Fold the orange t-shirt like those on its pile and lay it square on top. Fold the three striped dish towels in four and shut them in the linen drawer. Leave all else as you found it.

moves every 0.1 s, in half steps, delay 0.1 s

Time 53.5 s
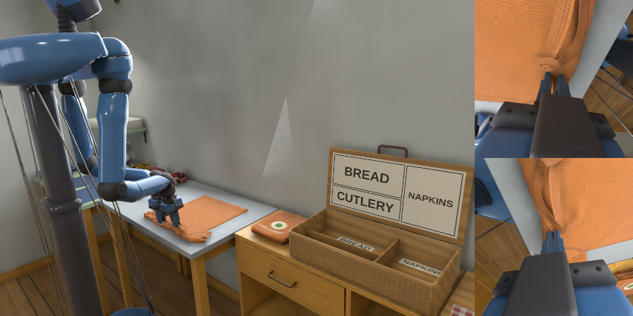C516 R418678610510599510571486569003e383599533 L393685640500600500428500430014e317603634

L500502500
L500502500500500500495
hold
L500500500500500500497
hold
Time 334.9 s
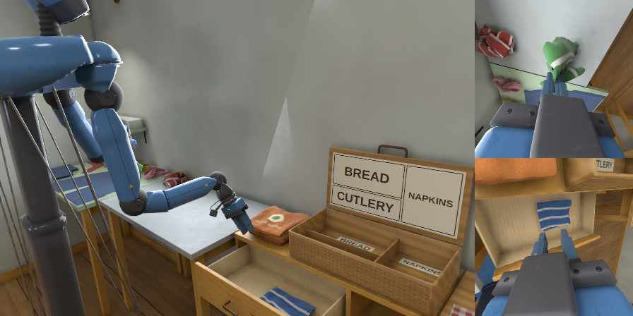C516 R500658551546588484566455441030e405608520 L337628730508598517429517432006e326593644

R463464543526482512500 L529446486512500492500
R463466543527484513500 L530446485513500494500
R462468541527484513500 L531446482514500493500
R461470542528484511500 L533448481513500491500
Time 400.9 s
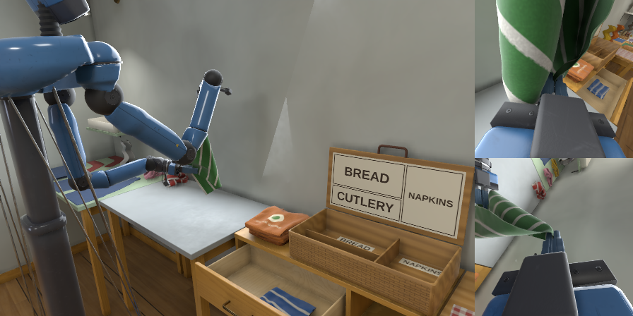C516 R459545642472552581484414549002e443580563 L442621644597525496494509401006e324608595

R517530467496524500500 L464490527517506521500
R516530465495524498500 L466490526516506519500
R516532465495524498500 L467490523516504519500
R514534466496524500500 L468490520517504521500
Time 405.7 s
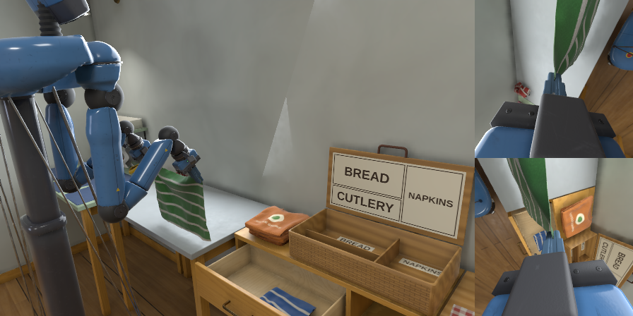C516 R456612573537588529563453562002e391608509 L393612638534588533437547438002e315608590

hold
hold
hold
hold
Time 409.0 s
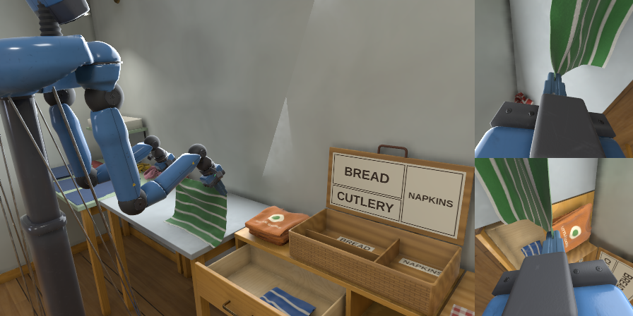C516 R478636595537588529563453562002e404608523 L414637661533589533437546438002e331608599

R500500500
hold
hold
L500500500
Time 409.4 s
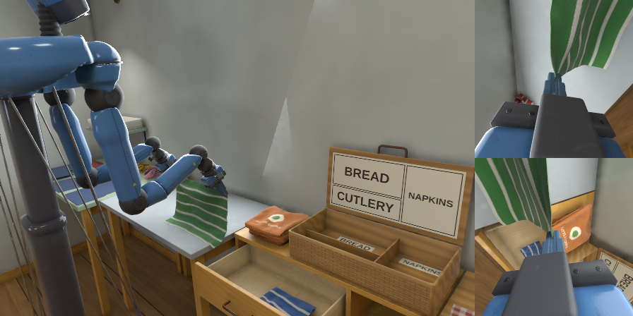C516 R478637595537588529563453562002e404608523 L414637661533588533437547438002e331608599

hold
hold
hold
R507506505 L505504506
R513512513 L512512514502502499500
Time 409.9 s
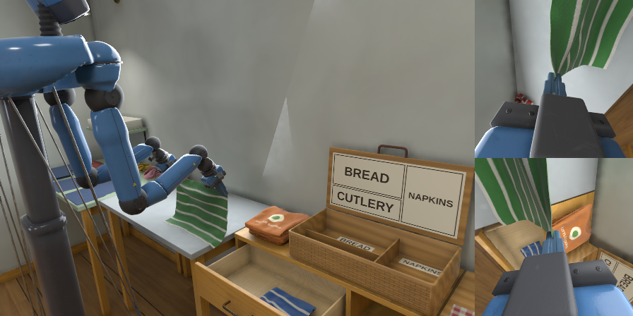C516 R478637595537588529563453562002e404608523 L414637661533588533437547438002e331608599

R521520519501500497500 L519522520
R522528522 L522530522501500497500
R518536518504500498500 L518536518503500496500
R512540510504500496500 L511540513504500496500
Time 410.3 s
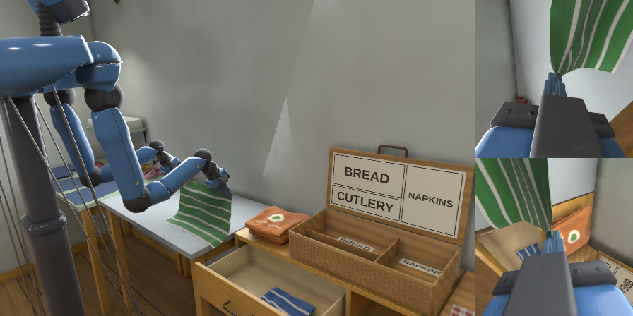C516 R483644600538588530563452561002e407607526 L419644666534588534437548439002e334607601

R504542503506500495500 L503542505506500495500
R500542500507500492500 L497540499507500492500
R495538494509500491500 L495538494509500491500
R488534488511500490500 L488536488511500490500
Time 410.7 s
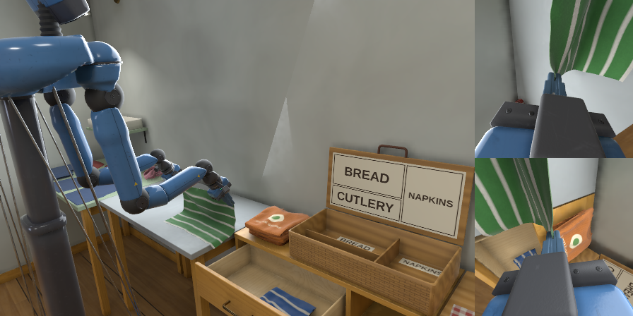C516 R483653600543584534560445559002e403608522 L419654666539584538440555442002e330608599

R479528481510500488500 L479526481512500488500
R474520475510500488500 L474520475510500488500
R471516472511500490500 L471516472509500491500
R471518472509500491500 L471516472511502490500
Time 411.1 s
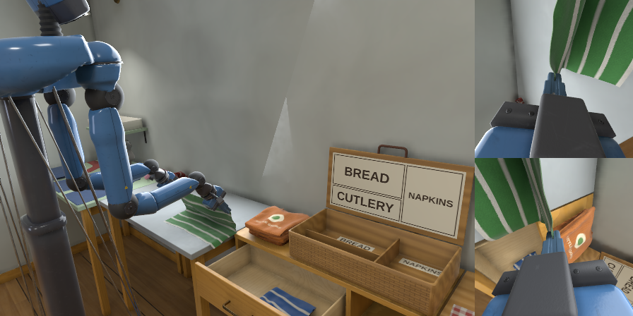C516 R478658595549577541555436554002e395608513 L414659661545577545445563446002e320609592

R474522475509500491500 L474524475511500490500
R478528478511500490500 L479530479509500491500
R481532480511500490500 L481532480509500491500
R482534482509500491500 L480534483511500490500
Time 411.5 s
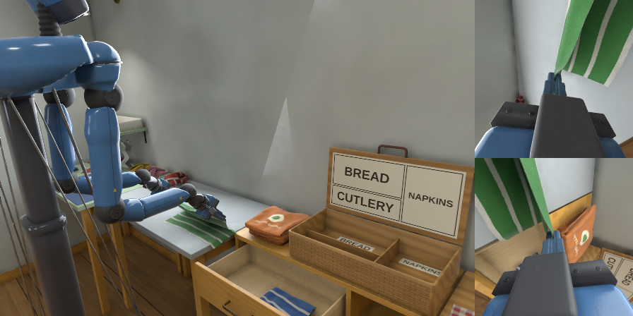C516 R473663591554571545551430550002e389608507 L409664657550571549449570451002e313608588

R482536482508500489500 L481534485509500491500
R482534482508500489500 L480534483509500491500
R480534483509500491500 L482534482509500491500
R482534482507500492500 L480536483507500492500
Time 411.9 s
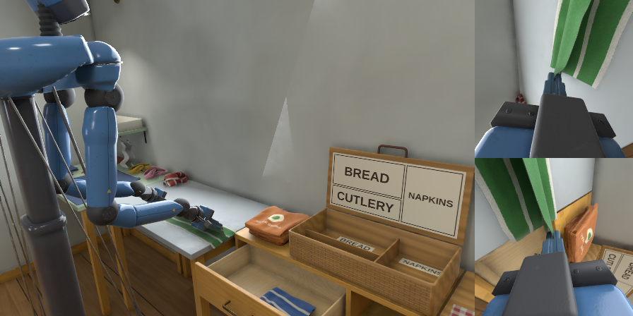C516 R469672586559563550545422544002e384606501 L404673652555563555454578456002e306607585

R481536480506500495500 L480534483505500493500
R482534482506500495500 L482534482505500493500
R487526487504500496500 L486526485504500496500
R488516490503500496500 L490518489504500498500
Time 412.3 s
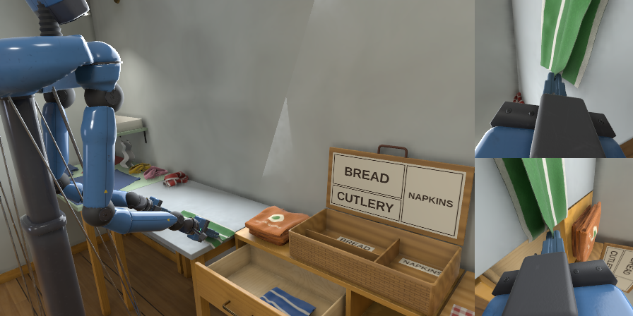C516 R466679583561559553542419541002e383606500 L401679649558558557458581459002e304606584

R495508494
L498502501
R500500500
hold
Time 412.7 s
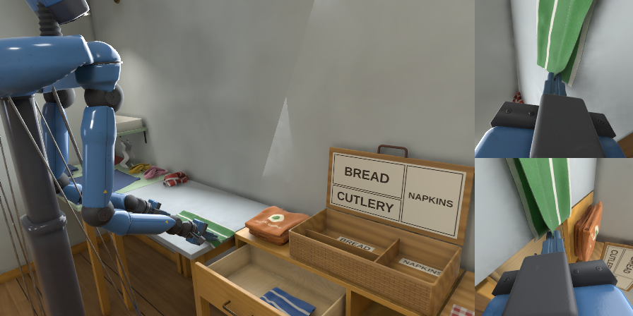C516 R464681582562557553541418540002e382606499 L400681648558558558458582460002e304606584

L500498500
hold
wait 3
R500500500500500500520 L500500500499500498520
hold
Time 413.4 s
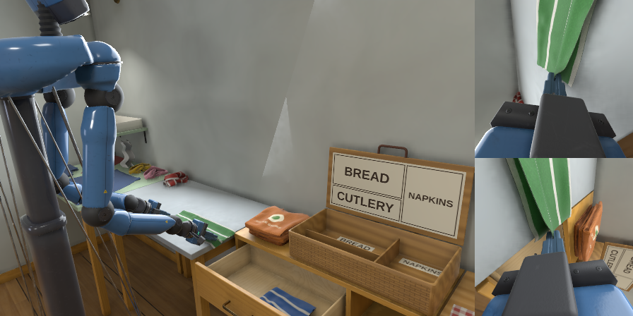C516 R464681582562558553541418541002e382606499 L400681648558558558458582460002e304606584

hold
hold
hold
hold
hold
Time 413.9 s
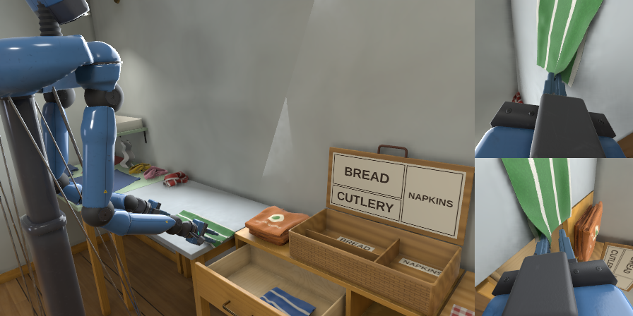C516 R464681582562558553541418541022e382606499 L400681648558557557459582460002e304606584

hold
hold
hold
R498498496 L496498497
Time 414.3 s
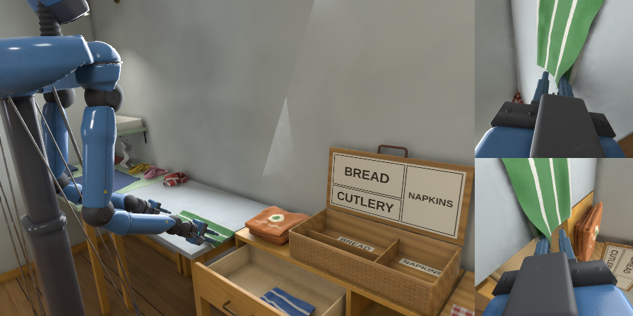C516 R464681582562558553541418541022e382606499 L400681648558557557459582460022e304606584

R489494487 L488494488
R479492479 L479492479
R475490477 L475492477
R479490479501502502500 L477490480
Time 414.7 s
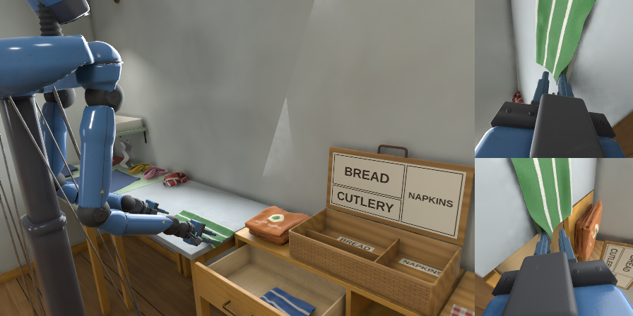C516 R461679578562558553541418541022e379604495 L396680644558557557459582460022e299605583

R492488488502504508500 L483488493499500503500
R503488496504506516503 L492484506497500504503
R509482500506508526500 L491478513494500505500
R509478500507508532500 L488472517495500507500
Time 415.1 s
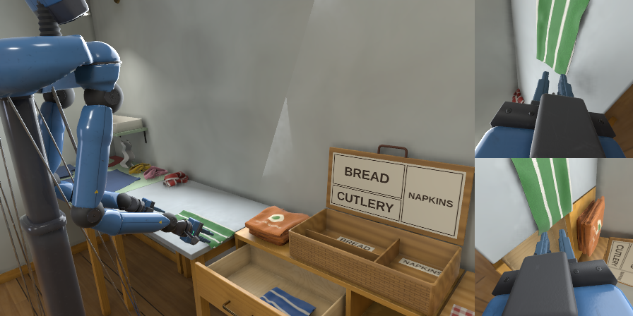C516 R460676576557564552553423536022e376604495 L393676645557560556457580458022e296604580

R507476501507508532500 L486470516495500507500
R507476501509510531505 L486470516495500507505
R507476501507510532500 L486470516495500507500
R510478502507510532506 L487470518494500505506
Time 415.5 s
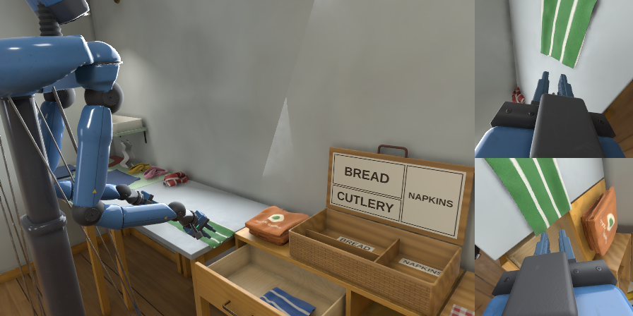C516 R462671576544573552573437528022e376604499 L390669648553566553452575454027e296603576

R512480501508510534500 L487470520492500506500
R512482501508510534500 L487470520493500508500
R509484500507510532500 L486468521495500507500
R509484500507510532500 L486468521495500507500
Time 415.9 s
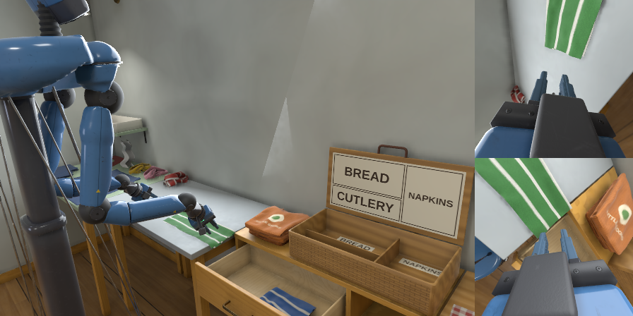C516 R464667577528579554588456518028e379606505 L387663652550571549449570450028e298603572

R511484499505510533500 L486470521495500507500
R511486499504512531504 L486470521495498507505
R511488499502514530500 L487470522496498506500
R512490501500516531505 L487468522497498508506
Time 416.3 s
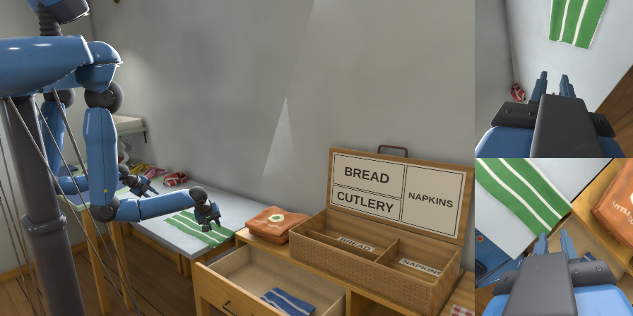C516 R466664576515582555597476509028e384607510 L384657656546575547446566448028e301603572

R513490500500516531500 L486468525497498508500
R512488501499516530500 L488468526497498508500
R512488501499516530500 L489468528497498508500
R513490498500516531503 L489468528497498508504
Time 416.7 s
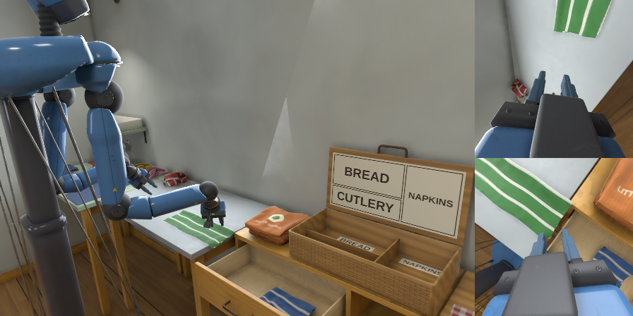C516 R469661577501584554600502495033e395608515 L381648663541579545442561445034e306605574

R513490500500516531500 L490470529497500508500
R513488500500514531500 L492468529497500508500
R513490500500514531500 L493468530497498508500
R513492500500516531500 L492468533497498508504
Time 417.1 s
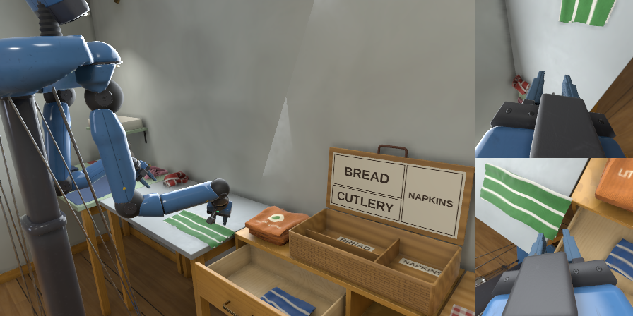C516 R472659577486583555595527483036e405608518 L379641669536583544439556444038e312607579

R512492501499516530500 L492468533497498508500
R513490500499516530504 L492468533496498509500
R513490500500516531500 L493466535496498509500
R513492500500516531505 L495466536497498508504
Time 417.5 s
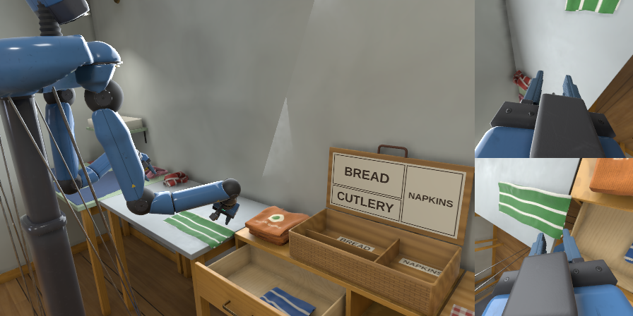C516 R475657577476579557585545473038e411607520 L377635676530586542437551442042e317608585

R516494501500516531500 L495468536497498508500
R516494501500516531500 L494468537497498508500
R515496499501514529500 L495466538497500508500
R515496499501514529500 L495466538497500508503
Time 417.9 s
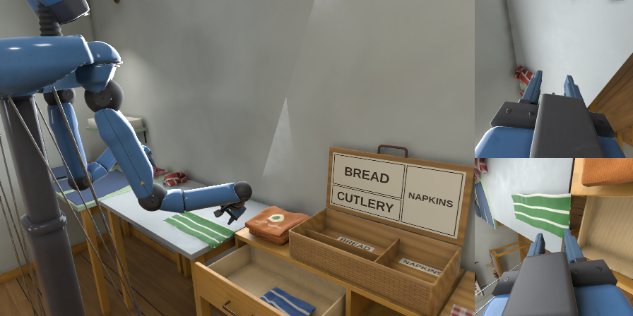C516 R478656577463571561566566463041e423605522 L376627685524588540434545440046e325608599

R515496499500516531500 L495466540497498508500
R513498500499516530503 L496468538497498508500
R512498501499512521500 L496476529498498505500
R507498501500506513500 L496484520500500504500
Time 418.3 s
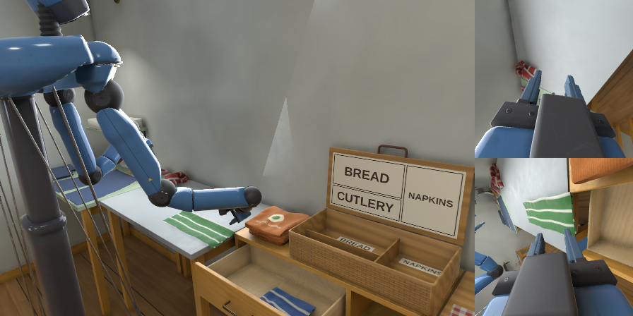C516 R482655577456562565546578456041e431602523 L375620693519590538433540438049e331607609

L497492508499500503500
hold
hold
R500500500
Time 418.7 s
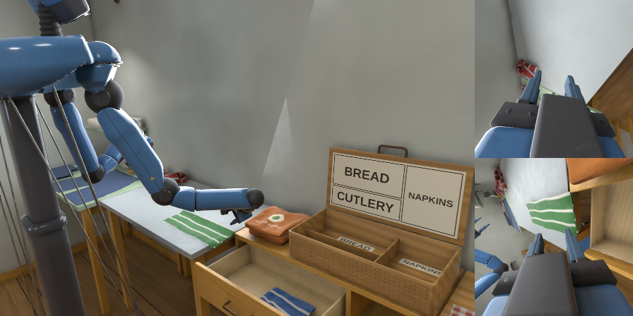C516 R482655577455561565543579456044e432601523 L374619694518591538432539438049e331606611

R502500499500502500500
hold
R500500500500500500500
hold
hold
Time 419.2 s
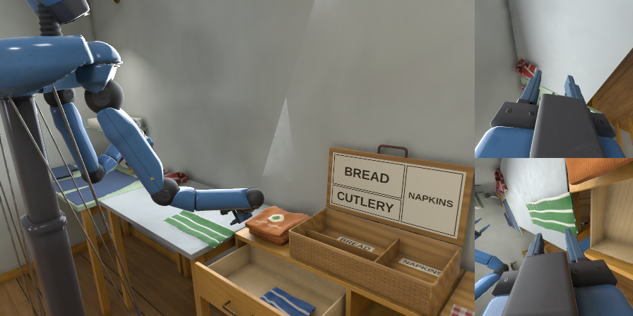C516 R482655577456561566543579456044e432601523 L374619694518591538432539438049e331606611

hold
R500510500e500512500 L500510500e500512500
R500526500e500528500 L500526500e500528500
R500540500e500538500 L500540500e499540498
R500548500e503540501 L500548500e497542495
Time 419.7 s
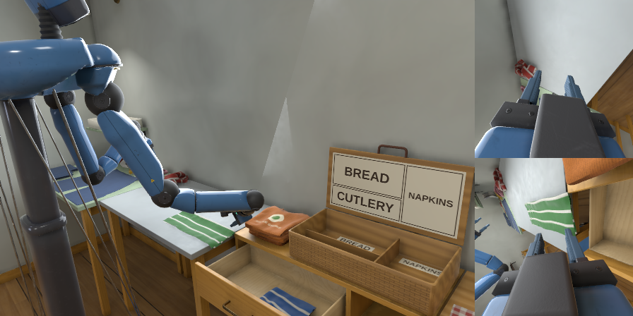C516 R482660577456561566543579456044e432606523 L374624694518591538432539438049e331612610

R500550500e503540501 L500550500e497542495
R500542500e500540500 L500542500e499540498
R500538500e500540500 L500538500e500540500
R499538498e500540500 L500538500e500540500
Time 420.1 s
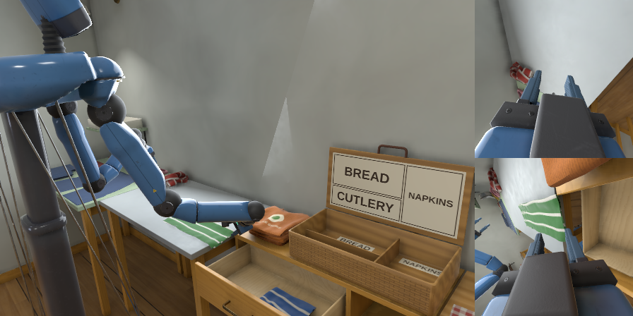C516 R482670577456561566543579456044e432615523 L374634694518591538432539438049e331621610

R500540500e500540500 L500538500e500540500
R500540500e500540500 L500538500e500540500
R500532500e497542499 L500532500e502540504
R500516500e496534500 L498518501e503532505
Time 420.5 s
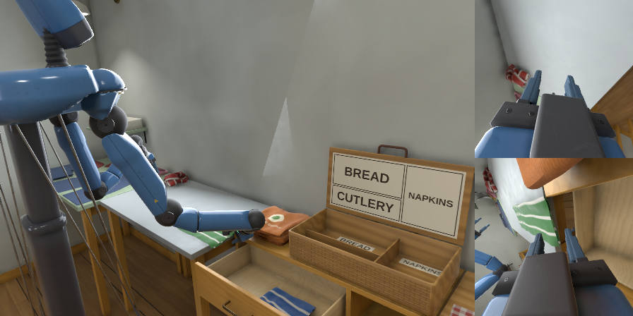C516 R482679577455561566543579456044e432625523 L374643694518591538432539438049e331630610

hold
L500498500
hold
L499502498
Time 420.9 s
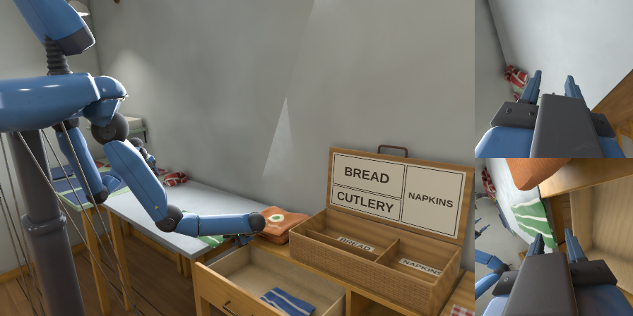C516 R482680577456561566543579456044e432626523 L374644694518591538432540438049e332631611

hold
R497506504501500502500
R491514509502498504500
R486524516505498506500
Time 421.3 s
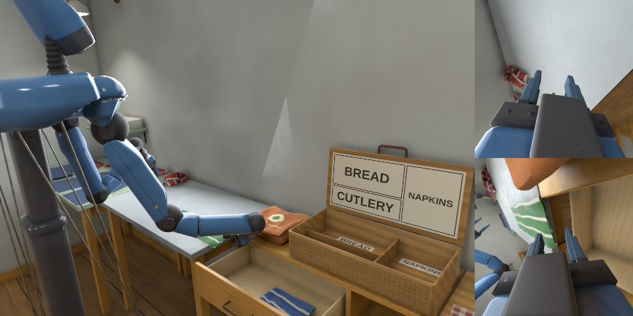C516 R482681577455561566542579456044e432626523 L374644694518591538432539438049e331631611

R480530523507498510500
R474530529508498512500
R470524535509498509500
R467516537506498508500
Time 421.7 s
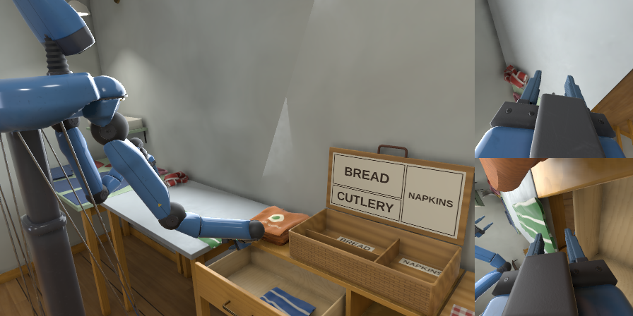C516 R477687583449553568537585462044e435625526 L374644694518591538432539438049e331631611

R464508536
R467502532
R476500523
R486500512
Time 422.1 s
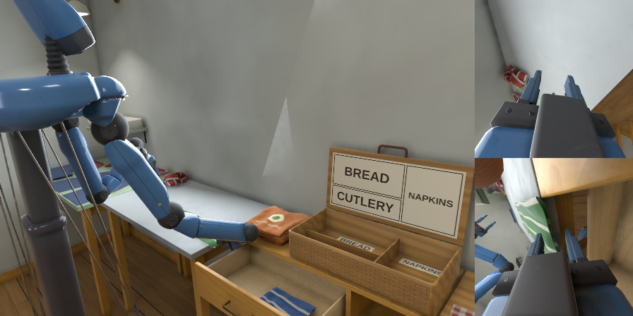C516 R469689591447550569535586463044e431626527 L374644694518591538432539438049e331631611

R494500505
hold
hold
hold
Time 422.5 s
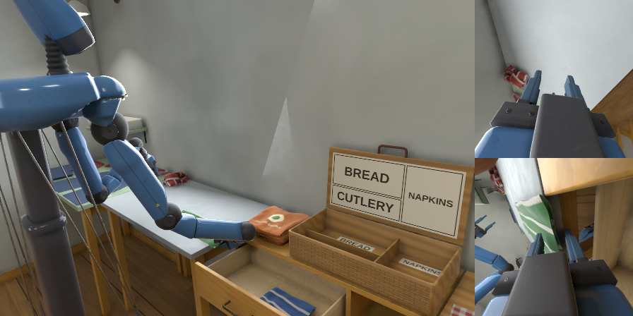C516 R468689592447550569535586464044e430627527 L374644694518591538432539438049e331631611

R502496499502500499492
R503492496502500499484
R506488495
R508484494500500500476
R504486491
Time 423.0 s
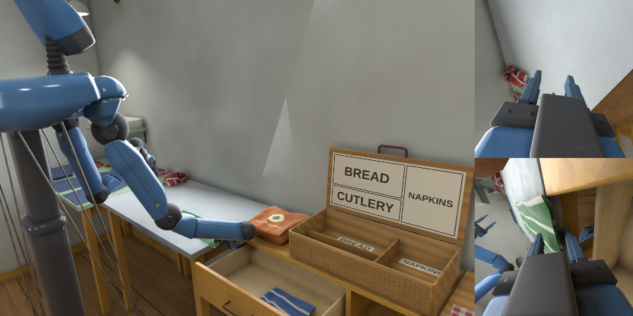C516 R469687591448550569535586464042e430627527 L374644694518591538432539438049e331631611

R504486494500500500482
R502488499
R496492502501500502497
R494494505
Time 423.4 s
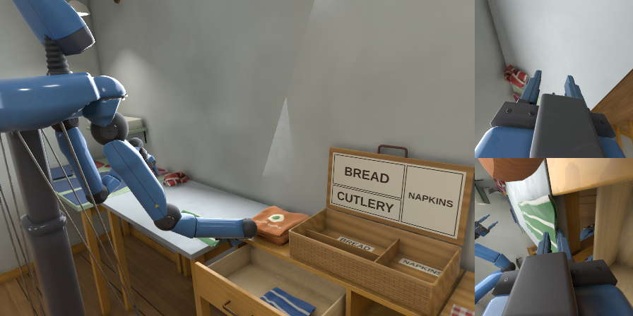C516 R470685590448550569535586464016e430627526 L374644694518591538432539438049e331631611

R492496506500500500487
R495500503
R498502501
hold
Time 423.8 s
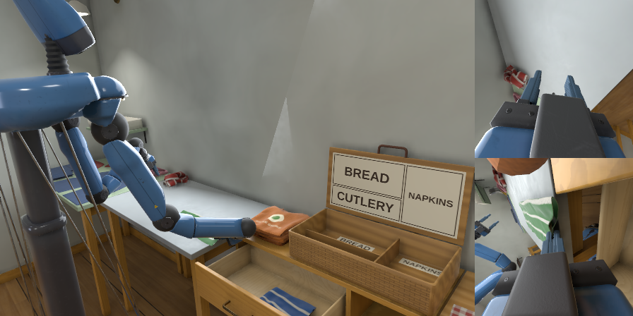C516 R469684591448550569535587464003e429627526 L374644694518591538432539438049e331631611

R501502502
hold
hold
hold
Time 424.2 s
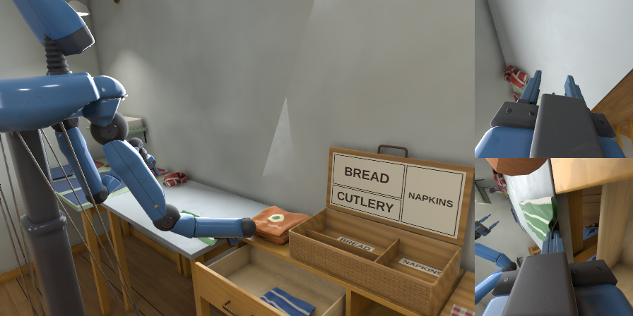C516 R469684591447550569535587464003e429627527 L374644694518591538432539438049e331631611

R507496492498500496500
R515490481496502493500
R522482473494502492500
R528476466494504492500
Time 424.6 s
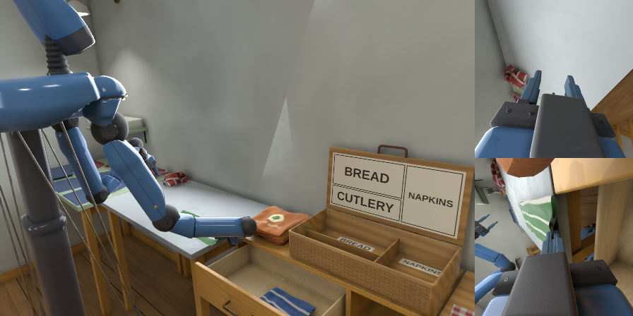C516 R471683588450553568537585462003e428628525 L374644694518591538432539438049e331631611

R528472462493504490500
R528472462493504490500
R528470466493502490500
R528470466492502488500
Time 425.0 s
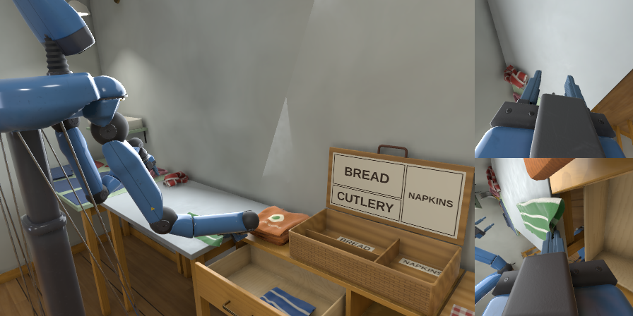C516 R477677581455559567541580457003e427628523 L374644694518591538432539438049e331631611

R526468467491504487500
R524466468491504487500
R525466470491502487500
R526466467491502487500
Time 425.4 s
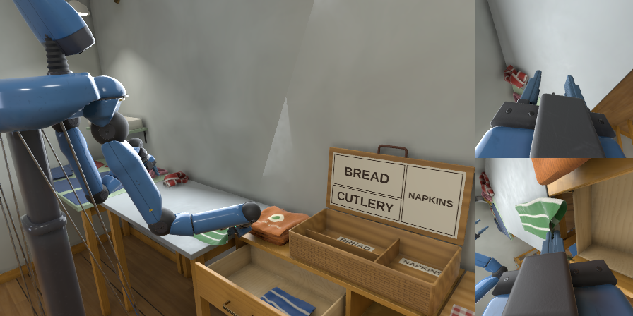C516 R484669573464568564549572450003e426629521 L374644694518591538432539438049e331631611

R528468466491504487500
R527470464489504487500
R527476460489502487500
R527482460491502487500
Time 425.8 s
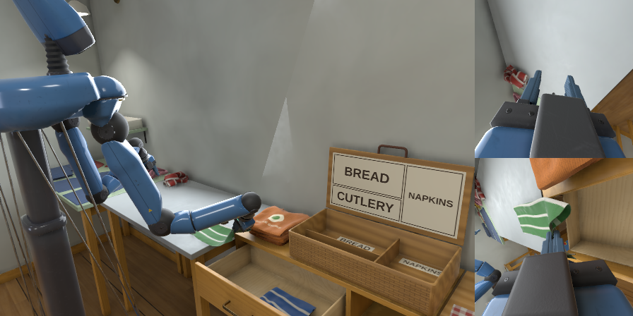C516 R490662565473576559554563444003e427628520 L374644694518591538432539438049e331631611

R519482471488502486500
R508480485485500483500
R490480507484500481500
R477480525484500481500
